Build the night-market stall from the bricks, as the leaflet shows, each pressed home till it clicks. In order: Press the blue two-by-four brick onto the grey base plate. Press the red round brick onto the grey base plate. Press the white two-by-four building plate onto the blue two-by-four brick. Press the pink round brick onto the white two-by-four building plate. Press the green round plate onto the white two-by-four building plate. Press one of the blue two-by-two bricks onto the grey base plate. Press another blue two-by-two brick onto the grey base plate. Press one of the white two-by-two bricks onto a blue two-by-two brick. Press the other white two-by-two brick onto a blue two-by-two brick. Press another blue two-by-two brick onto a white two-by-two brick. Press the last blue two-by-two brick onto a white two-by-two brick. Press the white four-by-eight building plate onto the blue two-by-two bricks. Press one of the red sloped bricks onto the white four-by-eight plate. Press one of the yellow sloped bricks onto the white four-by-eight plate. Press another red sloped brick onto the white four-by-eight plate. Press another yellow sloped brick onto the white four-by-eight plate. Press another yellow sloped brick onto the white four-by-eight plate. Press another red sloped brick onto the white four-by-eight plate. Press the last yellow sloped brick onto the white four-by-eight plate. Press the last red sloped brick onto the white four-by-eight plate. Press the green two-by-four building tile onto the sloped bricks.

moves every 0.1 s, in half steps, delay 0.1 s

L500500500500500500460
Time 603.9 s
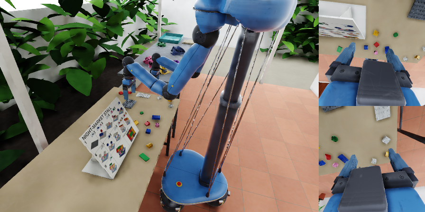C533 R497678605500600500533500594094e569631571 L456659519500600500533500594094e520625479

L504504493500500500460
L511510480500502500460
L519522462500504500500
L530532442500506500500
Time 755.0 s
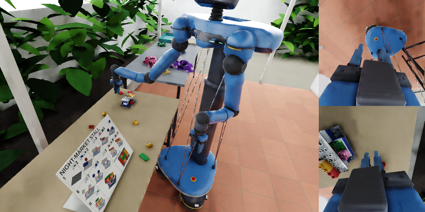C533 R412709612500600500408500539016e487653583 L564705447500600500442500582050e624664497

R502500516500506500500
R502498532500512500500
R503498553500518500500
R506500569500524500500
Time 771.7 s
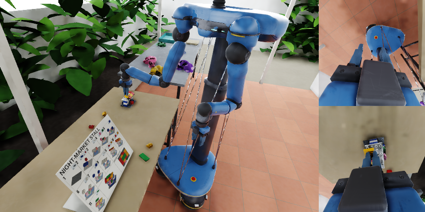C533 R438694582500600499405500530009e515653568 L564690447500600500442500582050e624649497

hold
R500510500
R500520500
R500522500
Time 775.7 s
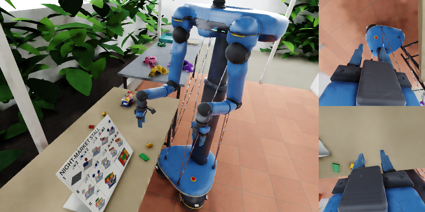C533 R479705496500600501529499596048e531655558 L564690447500600500442500582050e624649497

R546514393498552499500
R544516400498550501500
R536518416498542501500
R527522437498532499500
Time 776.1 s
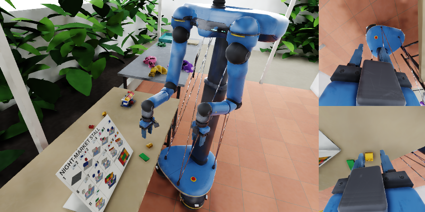C533 R489708474499600501563500578048e526653546 L564690447500600500442500582050e624649497

R515522463498520499500
R504520484
R501512498498502501500
hold
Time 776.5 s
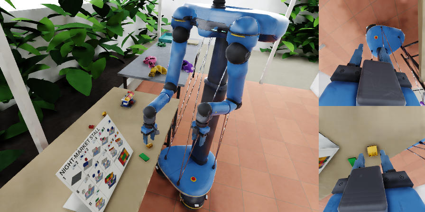C533 R492713467500600500572500569048e525651540 L564690447500600500442500582050e624649497

hold
hold
R500518500500498500500
R500536500
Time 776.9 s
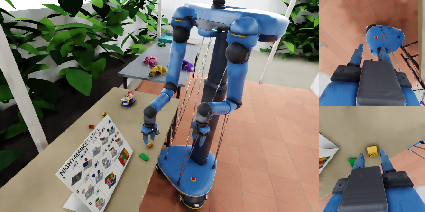C533 R492714467500600500572500569048e525651540 L564690447500600500442500582050e624649497

R500536500500498500500
R500526500
R500518500
R500510500
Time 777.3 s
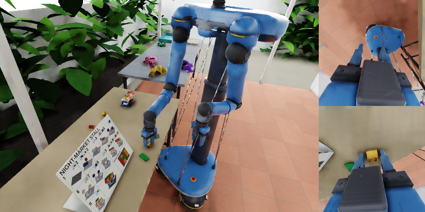C533 R492721468500600500571500570048e525651540 L564690447500600500442500582050e624649497

hold
R500500500
R500500500500500500460
R500500500500500500460
R500500500500500500460
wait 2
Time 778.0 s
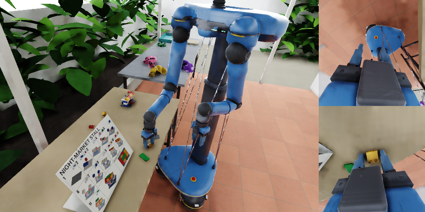C533 R492722468500600500571500570048e525651539 L564690447500600500442500582050e624649497

R500498500500500500467
hold
hold
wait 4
R499486504
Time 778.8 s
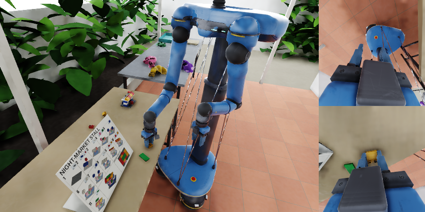C533 R492722468500600500571500570031e525651539 L564690447500600500442500582050e624649497

R493470514500498500500
R480466540500494500500
R466468567500492500500
R459474581500490500500
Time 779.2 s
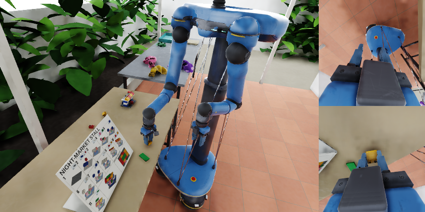C533 R490717472500600500570500572031e526652543 L564690447500600500442500582050e624649497

R457478588500488500500
R455482588502490499500
R455482588502490501500
R455482588501490502500
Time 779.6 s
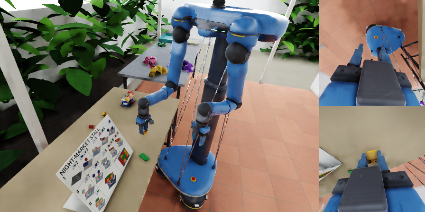C533 R480711490500600499564500577031e529654554 L564690447500600500442500582050e624649497

R455484588502490499500
R455484588502488499500
R453482589502488501500
R453482589502490501500
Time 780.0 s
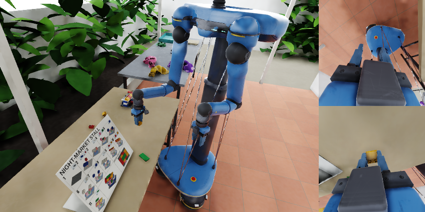C533 R470707509501600499557500582031e532655560 L564690447500600500442500582050e624649497

R455482588502490501500
R455482588502490501500
R453482589500490500500
R453482589500490500500
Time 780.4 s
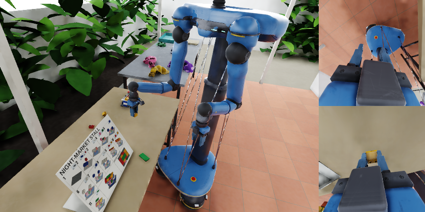C533 R460703529500600499551501586031e532655562 L564690447500600500442500582050e624649497

R453484591502490501500
R455484590502488501500
R455482588502488499500
R453482589502490499500
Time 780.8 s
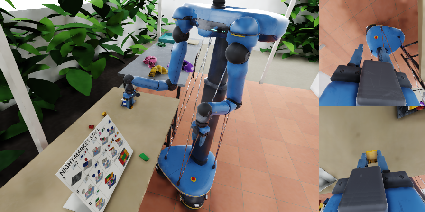C533 R450700549500600499543501590031e527655562 L564690447500600500442500582050e624649497

R453482589502490501500
R454482586502490501500
R456484584502490499500
R461488574502492499500
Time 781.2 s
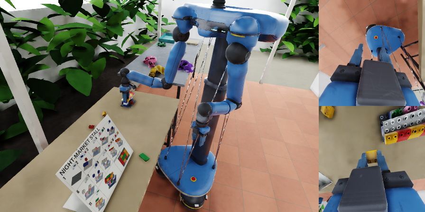C533 R439696568500600499536501593031e518653565 L564690447500600500442500582050e624649497

R469494562502492501500
R475502548501494502500
R482508536500496500500
R490512519
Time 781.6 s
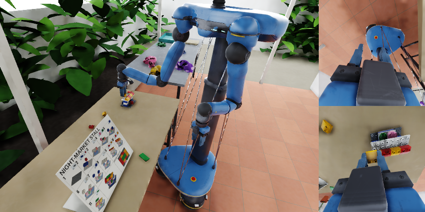C533 R432695582499600499530501595031e509651569 L564690447500600500442500582050e624649497

R496512507
hold
R500502500
hold
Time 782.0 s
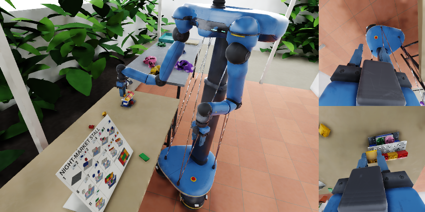C533 R430697584500600500529500596031e508651569 L564690447500600500442500582050e624649497

hold
R502510499
R504520499
R502522499
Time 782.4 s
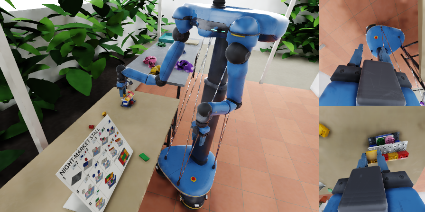C533 R431699584500600500530500596031e508651569 L564690447500600500442500582050e624649497

R500518500
R503512503
R507508504
R505506503
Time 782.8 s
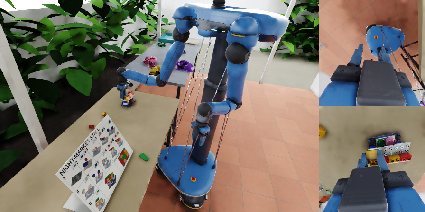C533 R431702585500600500530500596031e509651569 L564690447500600500442500582050e624649497

R502508499
R500514500
R500520500
R500518500
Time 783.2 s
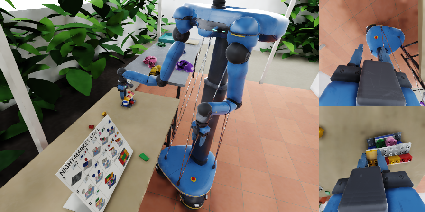C533 R432704585500600500529500596031e510651569 L564690447500600500442500582050e624649497

hold
hold
R500506500
R500500500500500500512
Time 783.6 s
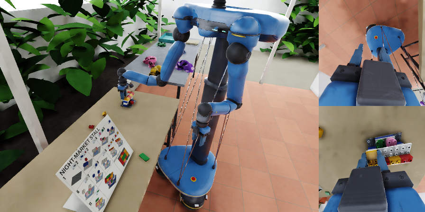C533 R432704585500600500529500596031e510651569 L564690447500600500442500582050e624649497

hold
hold
hold
hold
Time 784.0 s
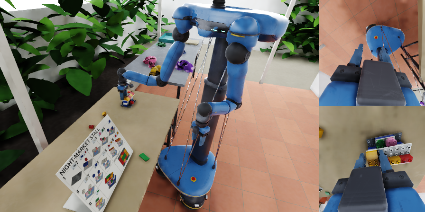C533 R432704585500600500529500596043e510651569 L564690447500600500442500582050e624649497

R500498500
R500496500
R500482500
R501468504
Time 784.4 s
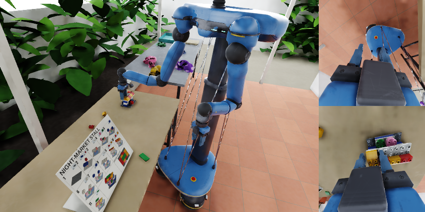C533 R432704585500600500529500596043e510651569 L564690447500600500442500582050e624649497

R502464532500502500500
R504472563500506500472
R508492585500508500500
R508512595500508500500
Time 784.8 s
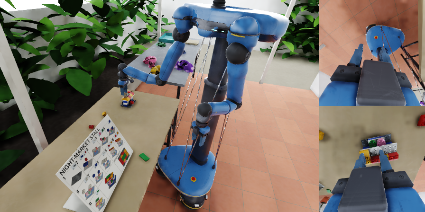C533 R432697594499600500532500595043e509651571 L564690447500600500442500582050e624649497

R507522597500506500500
R507524597502506499500
R509524597502508499500
R508524595502508499500
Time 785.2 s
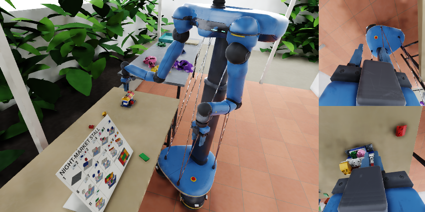C533 R434702616500600499537501593015e505649579 L564690447500600500442500582050e624649497

R507524591502508499500
R508526587500508500500
R506530571500506500500
R504530548502504501500
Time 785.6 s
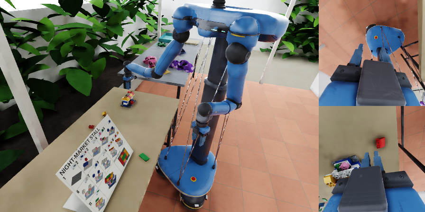C533 R435708636500600499543501590015e501644589 L564690447500600500442500582050e624649497

R503524526502502501500
R500518508
hold
R500502500
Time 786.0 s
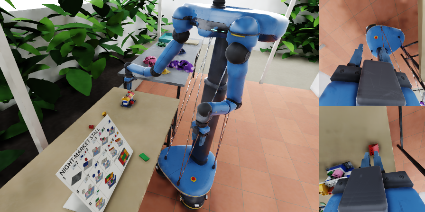C533 R436713641500600500544500590015e498642593 L564690447500600500442500582050e624649497

hold
hold
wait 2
R500510500500502500500
R499522498
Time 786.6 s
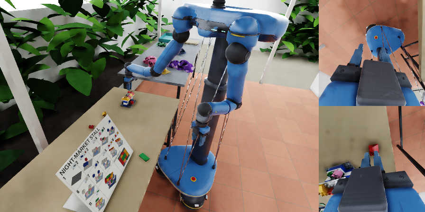C533 R436713641500600500544500590015e498642593 L564690447500600500442500582050e624649497

R498522501500502500500
R498516501
R500512500
R502510499
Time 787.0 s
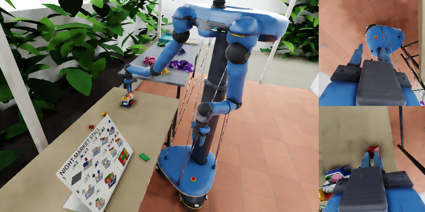C533 R435718641500600500545500589015e497641594 L564690447500600500442500582050e624649497

R500506500
hold
hold
R500502500500500500486
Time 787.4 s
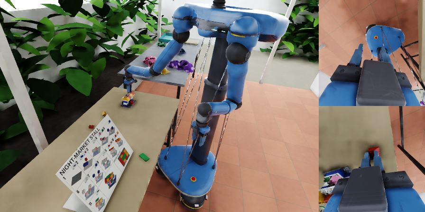C533 R435719641500600500545500589015e497641594 L564690447500600500442500582050e624649497

hold
hold
hold
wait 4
R504486501500492500500
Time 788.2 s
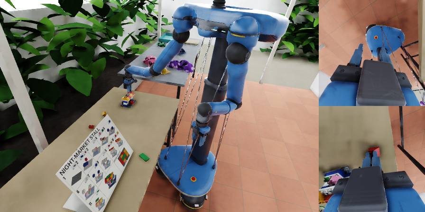C533 R435719641500600500545500589009e497641594 L564690447500600500442500582050e624649497

R511470501500482500500
R527458507500464500500
R545454515500446500500
R558454518499438498500
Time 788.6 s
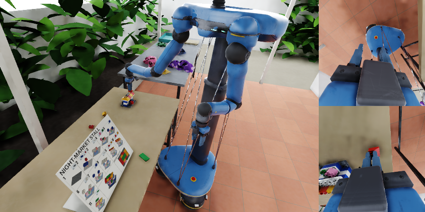C533 R438713642500600500531500595009e500643592 L564690447500600500442500582050e624649497

R565456518499434498500
R567458520500432500500
R566458522500432500500
R565460520499434498500
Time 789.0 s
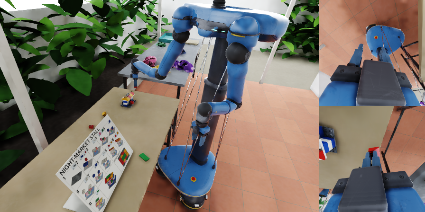C533 R452703646499600500481500598009e509647590 L564690447500600500442500582050e624649497

R563462519499436498500
R556466518500444500500
R549472514500452500500
R538478511499462498500
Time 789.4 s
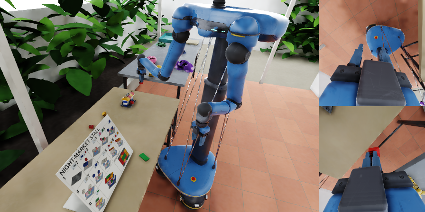C533 R465695650499600499438500579009e516649589 L564690447500600500442500582050e624649497

R527482509501470498500
R519488508502480499500
R511494503500490500500
R506498500
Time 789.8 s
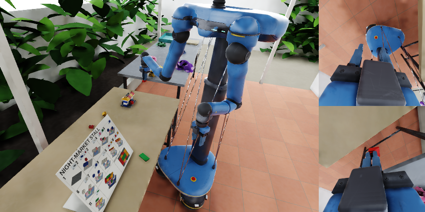C533 R472691653500600500421500562009e518650589 L564690447500600500442500582050e624649497

R502498499500498500500
hold
hold
hold
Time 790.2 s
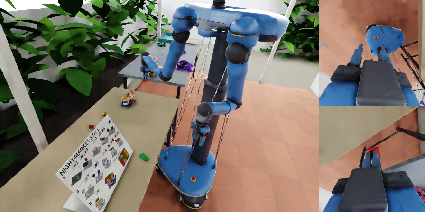C533 R473690653500600500420500560009e518650589 L564690447500600500442500582050e624649497

hold
B503501504
B509505513
B518511525
B527516536
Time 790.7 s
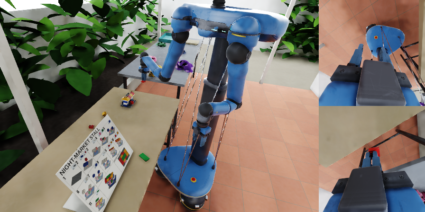C533 R469691648500600499418500558009e516650586 L565690445500600499440501580050e624649496

B533518543
B535520547
B534520547
B531518542
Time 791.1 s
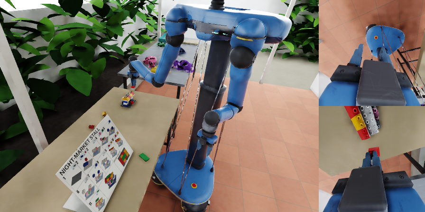C533 R447690614500600500411500546009e504650563 L570691426500600500430500571050e622649487

B524514534
B515509523
B506503510
hold
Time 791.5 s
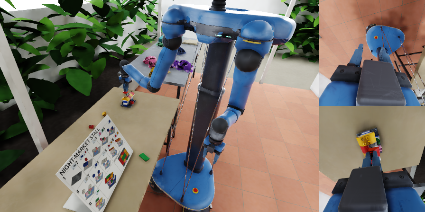C533 R436690591500600500408500538009e496650543 L576691415500600500424500564050e621649480

hold
hold
hold
hold
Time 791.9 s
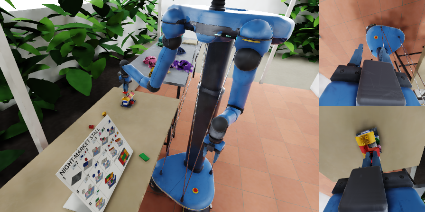C533 R436691593500600499408500538009e496650543 L576690417500600500424500564050e621649480

hold
hold
hold
R501506504500496500500
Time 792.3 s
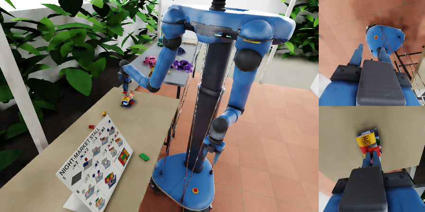C533 R436690592500600500408500538009e495650542 L576690416500600500424500564050e621649479

R501510502500492500500
R502512501500490500500
R502512501500490500500
R501510502500492500500
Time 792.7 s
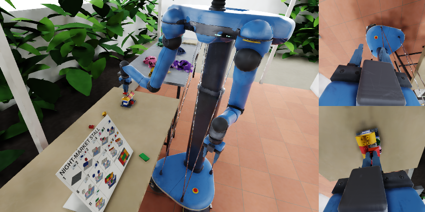C533 R436693593500600500405500532009e496650542 L576690416500600500424500564050e621649480

R501506502500494500500
hold
hold
hold
R499508498
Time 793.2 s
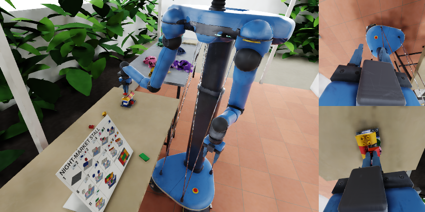C533 R436694593500600500404500529009e496650542 L576690416500600500424500564050e621649480

R499520496
R499524498
R500520500
R503512497
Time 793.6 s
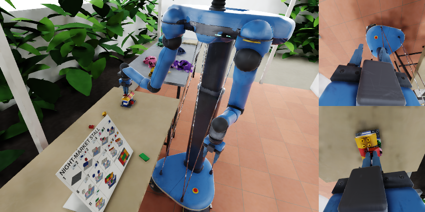C533 R436697593500600500404500529009e496650542 L576690416500600500424500564050e621649480

R502506493
R503504495
R501506498498502501510
R500506500498502501507
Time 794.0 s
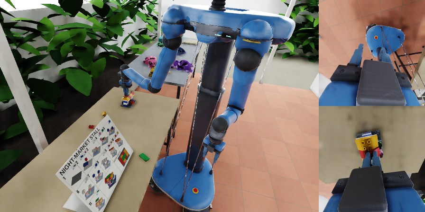C533 R437700592500600500404500529009e497651541 L576690416500600500424500564050e621649480

R500502500500500500500
hold
R500498500
R500494500
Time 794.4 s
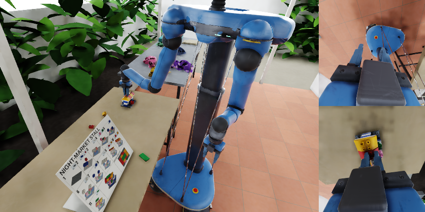C533 R437700592500600499405500530016e497651541 L576690416500600500424500564050e621649480

R500488500
R498486501
R496488501
R487494505
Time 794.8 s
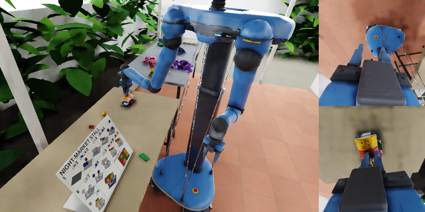C533 R437699592500600499404500530016e497650541 L576690416500600500424500564050e621649480

R477500508
R483506506
R496512501
R500518500
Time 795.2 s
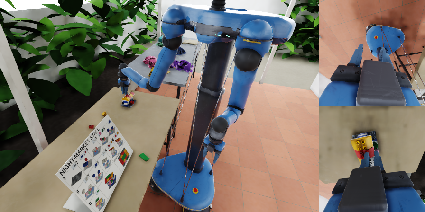C533 R433698593500600499404500530016e494649543 L576690416500600500424500564050e621649480

R502524499
R500520500
hold
R500518500500500500500
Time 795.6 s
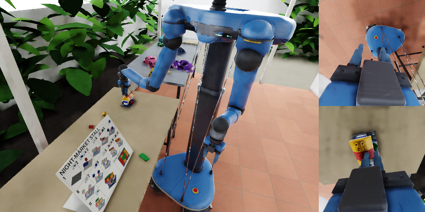C533 R433700593500600500404500530016e494649543 L576691416500600500424500564050e621649480

hold
hold
R502504499
R500490500
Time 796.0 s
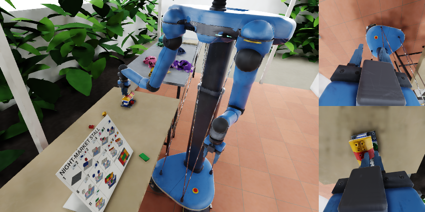C533 R433700593500600500404500530015e494649543 L576691416500600500424500564050e621649480

R497476495500496500500
R492472484500492500500
R479482458501484502500
R464496435501476502500
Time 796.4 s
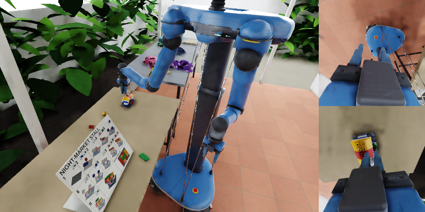C533 R431696590500600500403500525016e494649542 L576690416500600500424500564050e621649480

R456510425500472500500
R449518424500470500500
R446520427500470500500
R444522430498472501500
